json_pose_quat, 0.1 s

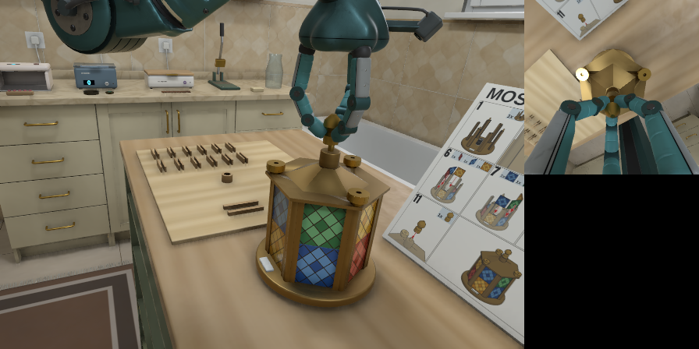R 368 -407 213, 3 -3 -100, -100 -7 -3, 10, tips 0 -12 152, 12 7 152, -12 7 151. Base. Camera -6 -637 324, 68 63 -39, 70 -71 7
{"arm": {"position": [0.368, -0.407, 0.213], "rotation": [0.001, -0.732, 0.681, -0.021], "gripper": 0.010, "thumb": [0.000, -0.012, 0.152], "index": [0.012, 0.007, 0.152], "middle": [-0.012, 0.007, 0.151]}, "base": [0.000, 0.000, 0.000]}

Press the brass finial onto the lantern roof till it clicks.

{"arm": {"position": [0.368, -0.406, 0.212], "rotation": [0.002, -0.732, 0.681, -0.019], "gripper": 0.008, "thumb": [0.000, 0.008, 0.141], "index": [-0.014, -0.007, 0.134], "middle": [0.013, -0.006, 0.134]}}
